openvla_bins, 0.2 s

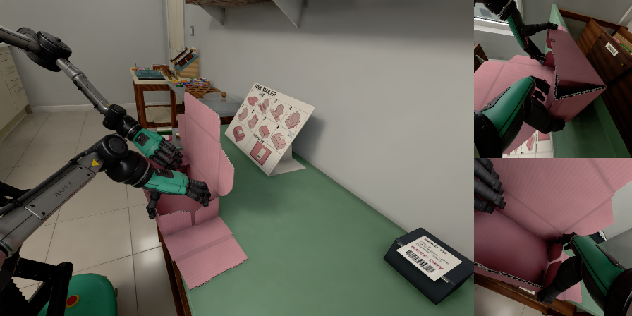R -151 124 555, 3 85 53, 89 -26 37, 96, tips 15 -16 120, 21 111 120, 3 120 116, -13 112 119, -28 109 99. L -223 21 725, 54 53 65, -60 -30 74, 63, tips 15 -10 124, 21 -83 125, 4 -93 125, -13 -83 122, -28 -85 109. Base. Camera 457, 9 -87 -49

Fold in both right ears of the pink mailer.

129 123 126 130 132 123 255 128 124 127 128 129 128 128 128 128 128 128 128 128 128 128 128 128 128 129 128 129 128 128 128 128 128 128 128 128 128 128 128 128 128 128 128 128 128 128 128
